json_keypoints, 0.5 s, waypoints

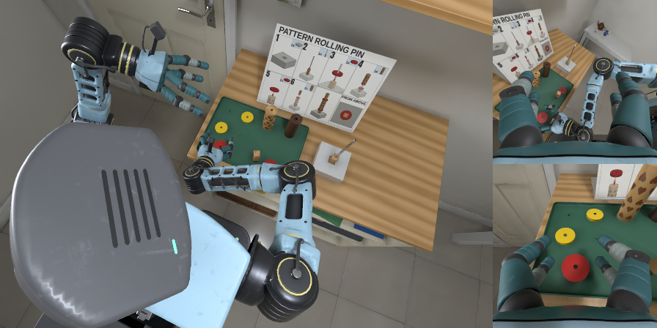R 412 83 65, 86 10 -50, 11 -99 0, 65, tips 19 -41 131, 19 41 131, -19 41 131, -19 -41 131. L 373 86 429, 30 -84 -44, -80 -47 36, 112, tips 19 66 131, 19 -66 131, -19 -66 131, -19 66 131. Base. Camera 98 -128 894, 31 9 -95, 41 -91 4
{"right": {"points": [308.3, 71.0, 125.3, 406.6, 125.1, 65.2, 416.5, 40.3, 65.5], "thumb": [18.6, -41.0, 131.1], "index": [18.6, 40.6, 130.8], "middle": [-18.6, 40.9, 131.0], "ring": [-18.6, -41.0, 131.1]}, "left": {"points": [337.1, 187.8, 482.0, 320.3, 55.2, 452.4, 426.1, 117.7, 405.2], "thumb": [18.6, 66.1, 131.0], "index": [18.6, -66.2, 131.0], "middle": [-18.6, -66.2, 131.0], "ring": [-18.6, 66.1, 131.0]}, "base": [0.0, 0.0, 0.000]}

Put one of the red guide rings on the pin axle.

{"right": {"points": [308.7, 69.3, 91.4, 406.8, 124.3, 31.4, 416.7, 39.3, 30.7], "thumb": [18.6, -41.2, 131.1], "index": [18.6, 40.4, 130.8], "middle": [-18.6, 41.3, 131.0], "ring": [-18.6, -40.6, 131.5]}, "left": {"points": [336.9, 188.2, 482.0, 320.1, 55.6, 452.4, 426.1, 118.1, 405.3]}, "base": [-0.1, 0.0, 0.000]}
